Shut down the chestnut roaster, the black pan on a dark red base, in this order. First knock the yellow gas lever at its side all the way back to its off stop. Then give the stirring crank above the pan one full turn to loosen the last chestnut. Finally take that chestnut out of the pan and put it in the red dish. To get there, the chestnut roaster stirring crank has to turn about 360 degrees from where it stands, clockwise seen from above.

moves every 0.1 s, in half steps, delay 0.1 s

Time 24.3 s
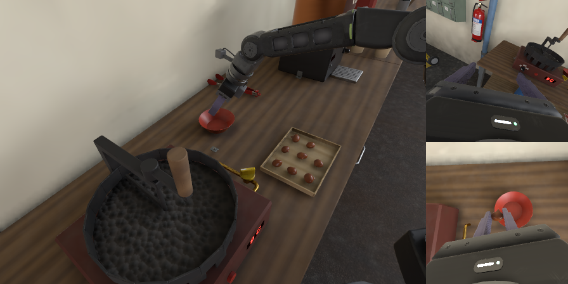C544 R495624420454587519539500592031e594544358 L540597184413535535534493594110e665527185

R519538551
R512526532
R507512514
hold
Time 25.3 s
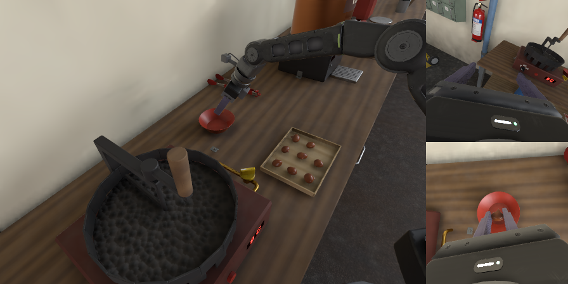C544 R498632430455587520540500591031e592552364 L540597184413535535534493594110e665527185

hold
hold
R499508498
R497520499
R495536503
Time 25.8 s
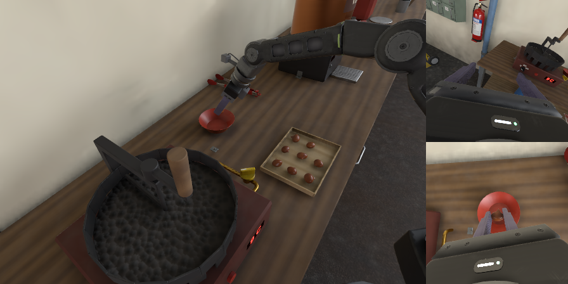C544 R498633430455587520540500592031e592552364 L540597184413535535534493594110e665527185

R491546504
R490552503
R491550504
R495540503
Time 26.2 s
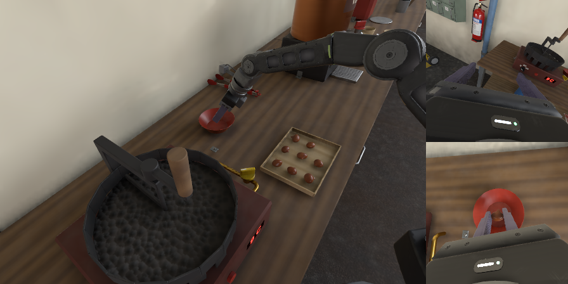C544 R496642431455587520540500592031e589557366 L540597184413535535534493594110e665527185

R496524502501500502517
R500510500
hold
hold
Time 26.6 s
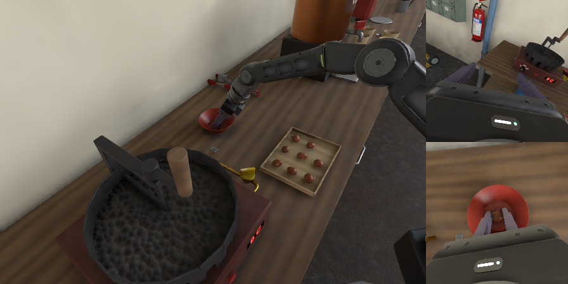C544 R495650432454587520540500592031e588561368 L540597184413535535534493594110e665527185

hold
hold
hold
hold
